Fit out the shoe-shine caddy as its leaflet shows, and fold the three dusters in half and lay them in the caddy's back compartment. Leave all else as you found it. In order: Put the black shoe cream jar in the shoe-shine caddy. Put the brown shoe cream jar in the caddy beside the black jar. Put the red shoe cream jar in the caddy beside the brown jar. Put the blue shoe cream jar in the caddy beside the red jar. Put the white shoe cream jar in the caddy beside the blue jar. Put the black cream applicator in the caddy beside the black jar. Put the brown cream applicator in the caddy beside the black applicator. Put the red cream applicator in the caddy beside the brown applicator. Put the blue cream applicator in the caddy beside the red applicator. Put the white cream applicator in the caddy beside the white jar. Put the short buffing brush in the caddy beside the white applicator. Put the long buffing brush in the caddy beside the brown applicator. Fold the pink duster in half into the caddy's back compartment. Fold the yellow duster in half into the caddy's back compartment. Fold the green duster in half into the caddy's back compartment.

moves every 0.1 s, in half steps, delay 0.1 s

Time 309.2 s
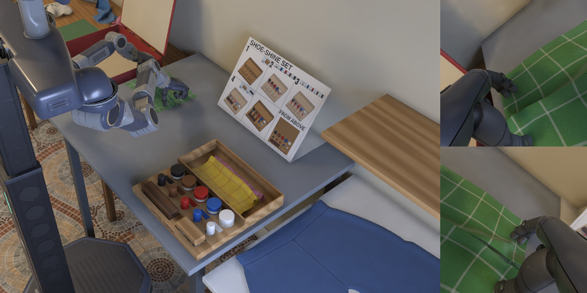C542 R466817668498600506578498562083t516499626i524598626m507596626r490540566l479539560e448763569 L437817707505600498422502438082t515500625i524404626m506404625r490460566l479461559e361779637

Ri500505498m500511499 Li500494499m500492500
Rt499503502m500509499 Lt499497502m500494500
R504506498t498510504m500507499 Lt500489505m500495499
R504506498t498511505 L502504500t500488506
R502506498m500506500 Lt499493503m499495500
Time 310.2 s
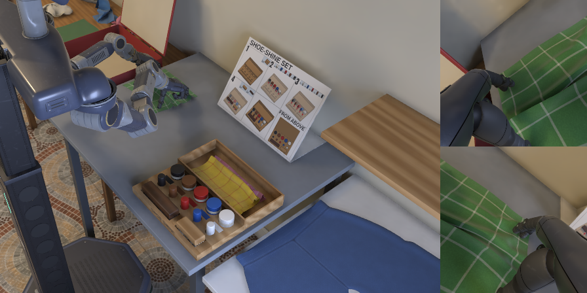C542 R465817668499600506578497562096t515486622i524606624m506606625r490540566l479539560e448763569 L436817706505600498422503438096t516514622i524394624m506392625r490460566l479461559e361779636

Rt500504501 Lm500499500
hold
R502506496t500504501 Lt498496502
Rm500503500 L500502498
Rm500502500 Lm500498499
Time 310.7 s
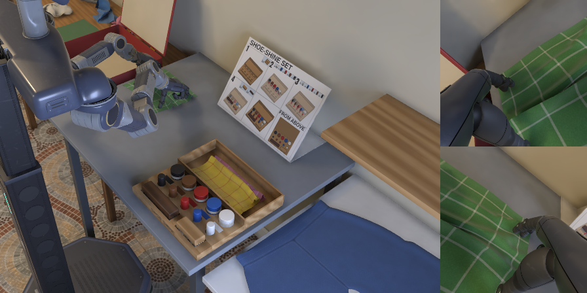C542 R465817668499600506578497562096t515488622i524606624m506609625r490540566l479539560e448763569 L437817706505600498422503438096t515513623i524394624m506393625r490460566l479461559e361779636

R502508498t499501500
Rt499498499m500501500 Lt499496501
Rt499496498 Lm501500500
Rm500501500 Lt500495501
Rt499497499
Rm500501501 Lm500501500
Lm500501501
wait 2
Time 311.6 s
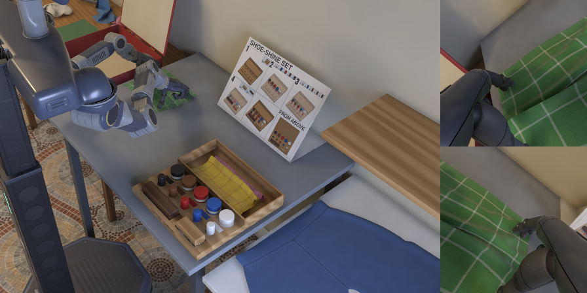C542 R465817668500600507578496562096t514484621i524606624m506607625r490540566l479539560e448763569 L436817706505600497422502438096t515511623i524394624m506393625r490460566l479461559e361779637

Rm500500501
Lm500501500
Lt500497501m500502500
Rt501503502
Rm501500500
Rt501503502 L500504498
Rt501504502 Lt501497501
hold
Rt501505502
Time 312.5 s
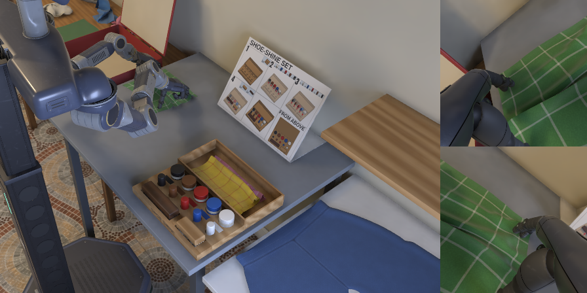C542 R465817668499600506578497562096t515485622i524606624m507607625r490540566l479539560e448763569 L437817706505600498422502438096t515512623i524394624m506393625r490460566l479461559e361779637

Rm500499500 Lt501497500
Rt500505501 L502502498m499502501
Rt500505501
Rt500506501 L500504498t501497501
Rt500505502
Rm500498501
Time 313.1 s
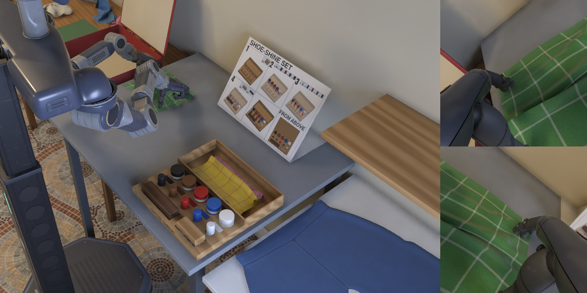C542 R465817668499600506578497562096t515487622i524606624m506607625r490540566l479539560e448763569 L437817706505600498422503438096t516510623i524394624m506394626r490460566l479461559e361779637

Lt500498500m500502500
Rt500504501
R499508494
hold
hold
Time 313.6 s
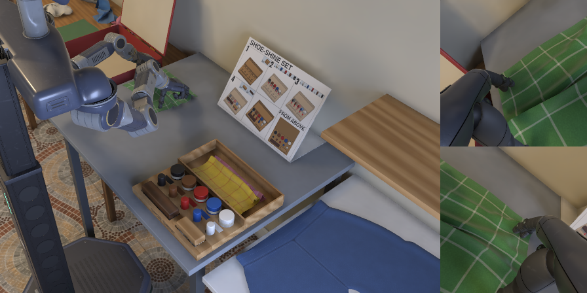C542 R465817668499600506578497562096t515488623i524606624m506607625r490540566l479539560e448763569 L437817706505600498422503438096t516510623i524394624m506394625r490460566l479461559e361779637

hold
hold
Rm500497500 Lt499497501
Rt499503501m500497501
hold
Rm500497501 Lt499498501
Rm500497501
Lt499498500
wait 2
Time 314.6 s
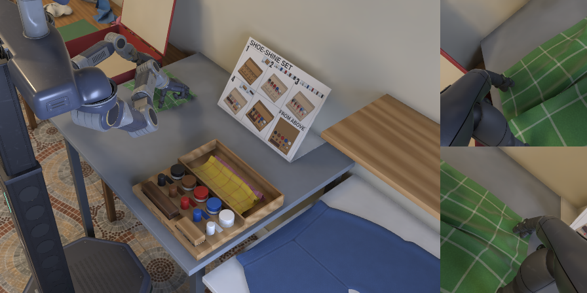C542 R465817668499600506578497562096t515488623i524606624m506607625r490540566l479539560e448763569 L437817706505600497422502438096t516510623i524394624m506394625r490460566l479461559e361779637

R500510496
Rm500496501
Lm500502501
R499508494t499502501 Lt499498501
hold
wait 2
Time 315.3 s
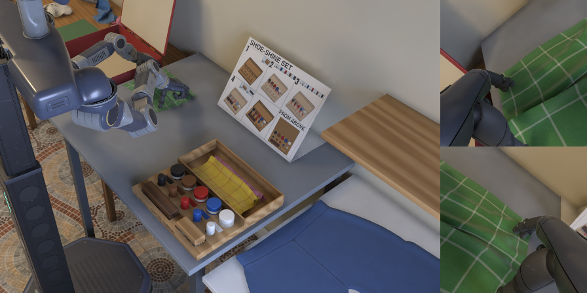C542 R465817668499600506578497562096t515488623i524606624m506606625r490540566l479539560e448763569 L437817706505600498422503438096t516510623i524394624m506394626r490460566l479461559e361779637

hold
Lt499498500
Rm500496500
L500502498m500501500
R499510494
Rt498501500
Rm500497501
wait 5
Rm500498501
hold
Rt498501500
hold
hold
Rt498501499
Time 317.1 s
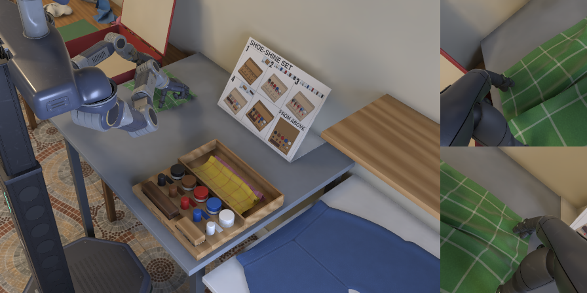C542 R465817668499600506579497562096t515488623i524606624m506606625r490540566l479539560e448763569 L437817706505600498422502438096t515510623i524394624m506394625r490460566l479461559e361779637

hold
Rt498499499
Rt498497498
Rt498496498
hold
Rt501499501
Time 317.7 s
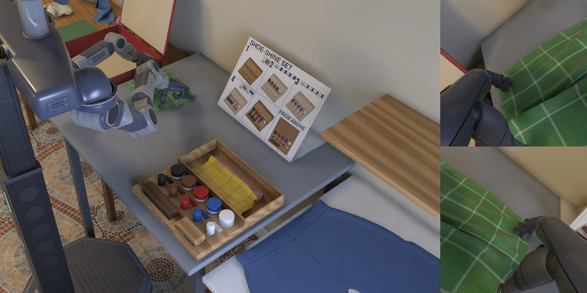C542 R465817668499600506578497562096t513486621i524606624m506606625r490540566l479539560e448763569 L437817706505600498422502438096t515510623i524394624m506394625r490460566l479461559e361779637

Rt502501502
hold
R500508496t502504502
Rt503504502
Rt503505502
Rt503505502
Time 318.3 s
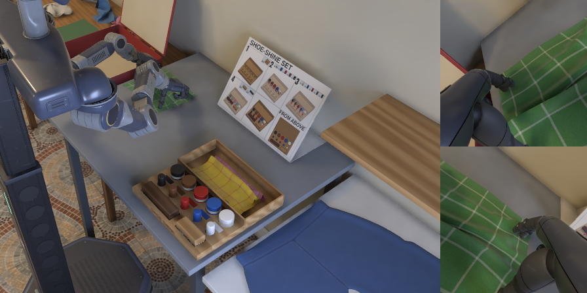C542 R465817668499600506578497562096t514485622i524606624m506606625r490540566l479539560e448763569 L437817706505600498422502438096t515510623i524394624m506394625r490460566l479461559e361779637

Rt503506502
R499506494500500500500 L500502496502500498500
R497506494504500496500m500498501 L498502496505500493500
R497504494507500491500t501503501 L498500496507500489500m499500500
R497502494507500489500m500501500 L496500496509500489500m500499500
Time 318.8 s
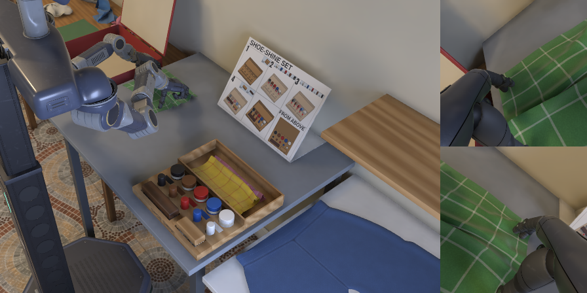C542 R465817668501600507578495562096t516487622i524606624m506605626r490540566l479539560e448764568 L437817706507600499422505438096t515510623i524394624m506395626r490460566l479461559e360780635

R497504494507500489500t501503500m500502499 L498502496509500491500
R498508496505500491500t500501499 L498506498505500493500
Rt500499499 L498508498504500496500
R497512494t500495499 L498510496
R495512490 L495510492
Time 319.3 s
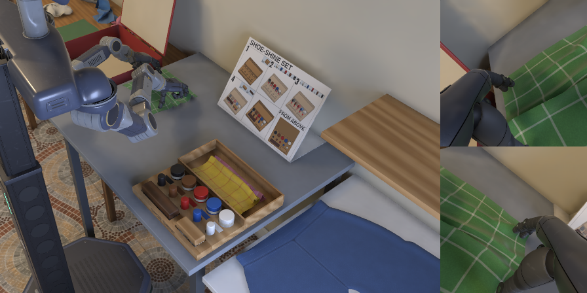C542 R465816668507599512577487562096t516488621i524606624m506606625r490540566l479539560e447766566 L436816706513599504423513438096t515510623i524394624m506394626r490460566l479461559e360782631

R493512489 L493510491
R489514487t499496498 L491508491
R489514487t499496498 L489508491
R486514485 L489510489t500501500
R486514485 L489510489
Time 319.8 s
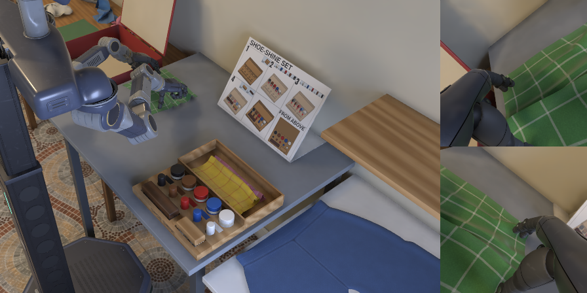C542 R464816667507599512577487562096t515491624i524606624m506606625r490540566l479539560e447767565 L435815705513599504423513438096t515505624i524394624m506394626r490460566l479461559e359782629

R486514485 L487510489
R486514485 L487510489t501505499
R486514485 L487510489t501507499
R486514485 L487510487
R486514483t500491496 L489508487
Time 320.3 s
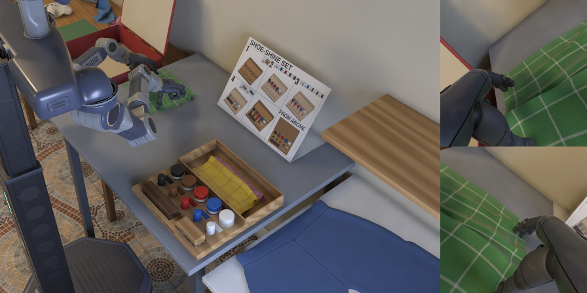C542 R462816666507599512577487562096t515493624i524606624m506606625r490540566l479539560e447768564 L433815703514599505423514438088t516497625i524394624m506394626r490460566l479461559e359783626

R486514483 L489508487
R486514485 L489508487t501512498
R486512485t500492497 L489508487
R486512485 L489508489t502512498
R486514485t501491497 L489508489
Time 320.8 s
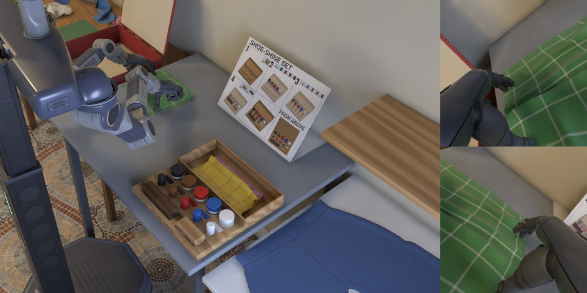C542 R460816664507599512577487562096t515492623i524606624m506606625r490540566l479539560e446769562 L431815702514599505423514438088t516497625i524394624m506394626r490460566l479461559e359784623

R484514486 L489508487t501510499
R484514484 L489510487
R484514484t501490496 L489510487
R486512485 L487510487t501512498
R487512487 L487508487
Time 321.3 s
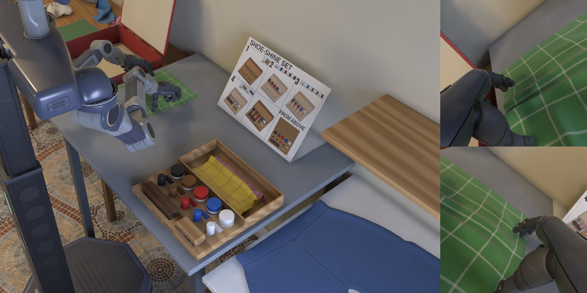C542 R458816662507599512578487562096t516492624i524606624m506606625r490540566l479539560e446771561 L429815700514599505423514438087t517496625i524394624m506394626r490460566l479461559e359785620

R487512487 L489510489t501513498
L493508491t501512498
R491512491
L495508492
hold
hold
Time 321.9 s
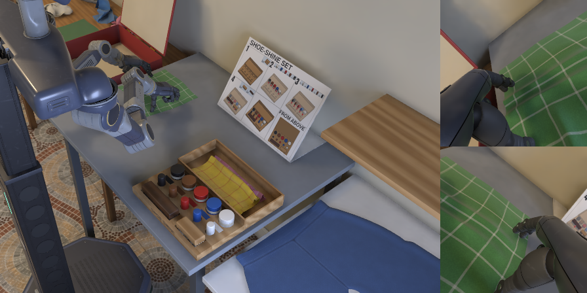C542 R457816661507599512577487562096t516492623i524606624m506606625r490540566l479539560e445771560 L427815699514599505423514438088t518497625i524394624m506394626r490460566l479461559e359785618

hold
hold
hold
Lt500511498
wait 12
Lt500510499
Lt499510498
hold
hold
hold
hold
hold
hold
Lt500510499
hold
hold
hold
Lt500510498
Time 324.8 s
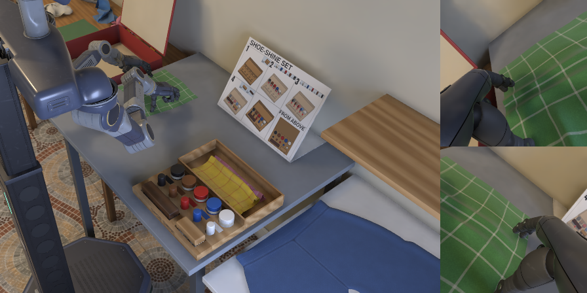C542 R457816661507599512577487562096t516492623i524606624m506606625r490540566l479539560e445771560 L428815699514599505423514438089t517498624i524394624m506394626r490460566l479461559e359785618

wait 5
Lt501510499
hold
R493510491
L495506494
R495506492t501492497 L497504494
R495502494 L497500494
R495502494
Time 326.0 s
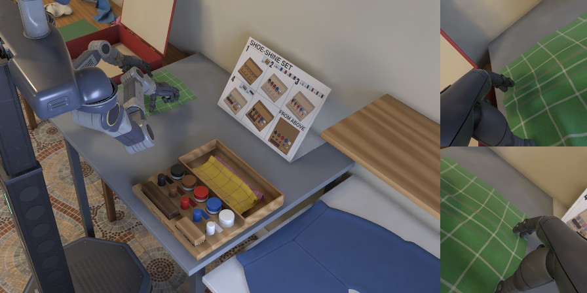C542 R456816661507599512577487562096t516490623i524606624m506606625r490540566l479539560e445772560 L427815699514599505422513438092t518501624i524394624m506394626r490460566l479461559e359785618

L498498496
Lt501503499
Rt500497498 L500498498
Lt498503501
Rt499498499 Lt497504500
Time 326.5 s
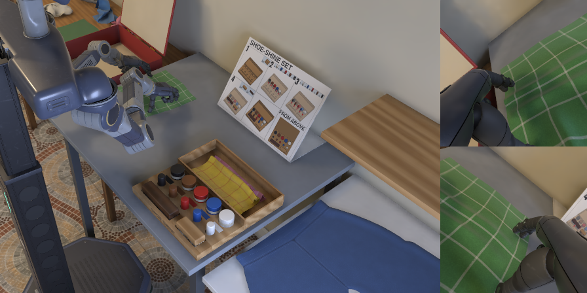C542 R456816660507599512577487562096t516486621i524606624m506606625r490540566l479539560e445772559 L427815699514599504423514438096t519508623i524394624m506394626r490460566l479461559e359785617

hold
Lt498502500
R500496496t499513502i500487501m500491500 L500496498t499487501i500508501m500508500
R500492498t499517503i500483501m500488500 L500492498t499483502i500512501m500512500
R502488498t499516503i500485501m500488500 L502488500i500513501m500511500
R502486500500502502500t500510502i500486500m500488500 L504488500498502502500t500489500i500511500m500511500
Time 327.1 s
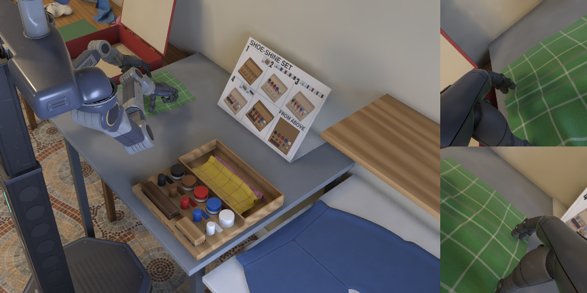C542 R456815660507599512577487562087t515494622i524594625m506599625r490540566l479539560e445772559 L427815699514599505423514438084t515501625i524403626m506401626r490460566l479461559e359785618

R504488502t500512501i500486500m500488500 L506490501t500489500i500511500m500512500
R504490502t500512499i500488500m500488500 L506492501498502502500t500489500i500510500m500512500
R504492502498502502500t500499498i500488500m500488500 L508494503498500502500t500489500i500511500m500512500
R506494503496502504500t500503499i500489500m500488500 L511496505496500502500t500491500i500512500m500512500
R506496503496502504500t500508499i500495500m500488500 L511496505496502504500t500491500i500512500m500512500
